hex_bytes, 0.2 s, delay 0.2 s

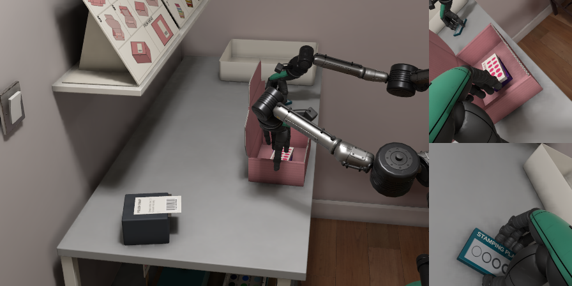R 206 890 2067, -7 100 0, -60 -4 80, 47, tips 15 15 124, 21 77 125, 4 77 125, -13 76 122, -27 75 110. L 162 790 1462, 1 100 -1, -29 0 -96, 88, tips 15 5 124, 21 -98 125, 4 -98 125, -12 -99 122, -27 -95 107. Base. Camera 1706, -1 45 89, 100 2 0

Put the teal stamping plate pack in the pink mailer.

7FA7FE7BE800800800AB6800800800800800800800800800800800800800800800800800800800800800144800800800800800800800800800800800800800800800800800800
